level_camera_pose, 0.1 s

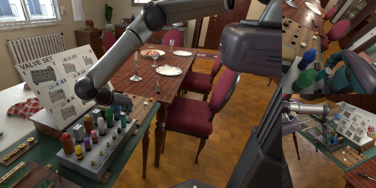R -72 422 568, 13 98 12, 72 -18 67, 22, tips 9 29 123, 26 65 125, 6 67 126, -10 43 56, -22 42 51. Base. Camera 558, 1 49 87, 100 -2 0
R482605392513598512572482567022t500500500i500500500m500500500r500500500l500500500 B500500500

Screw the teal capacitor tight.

R482605392513598512572482567031t505496501i499505500m500503500r500498504l500498505
